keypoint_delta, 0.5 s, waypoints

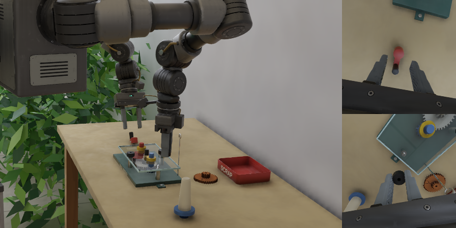R 12 515 1480, 0 100 0, 25 0 97, 22. L -115 562 1885, 15 90 -41, -94 0 -35, 44. Base. Camera 627, 1 26 97, 100 -5 0

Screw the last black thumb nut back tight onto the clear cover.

R479503525520500523481500476 L500500500 B500500500
